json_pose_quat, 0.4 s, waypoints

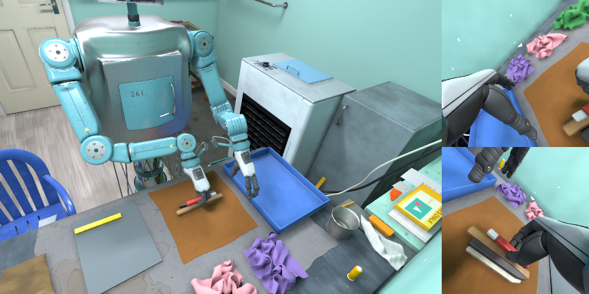R 428 64 57, 0 0 -100, 100 -3 0, 12, tips 15 33 124, 20 60 125, 4 60 125. L 494 195 129, 0 0 -100, -100 0 0, 96, tips 15 12 123, 21 -106 124, 4 -106 125. Base. Camera 945 -253 814, -62 46 -64, 53 84 9
{"right": {"position": [0.428, 0.064, 0.057], "rotation": [0.001, -0.717, -0.697, 0.000], "gripper": 0.012, "thumb": [0.015, 0.033, 0.124], "index": [0.020, 0.060, 0.125], "middle": [0.004, 0.060, 0.125]}, "left": {"position": [0.494, 0.195, 0.129], "rotation": [0.000, -0.707, 0.707, 0.000], "gripper": 0.096, "thumb": [0.015, 0.012, 0.123], "index": [0.021, -0.106, 0.124], "middle": [0.004, -0.106, 0.125]}, "base": [0.000, 0.000, 0.000]}

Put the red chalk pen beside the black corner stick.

{"right": {"position": [0.427, 0.064, 0.051], "rotation": [0.001, -0.717, -0.697, -0.001], "gripper": 0.000, "thumb": [0.016, 0.052, 0.118], "index": [0.020, 0.050, 0.122], "middle": [0.005, 0.052, 0.122]}}
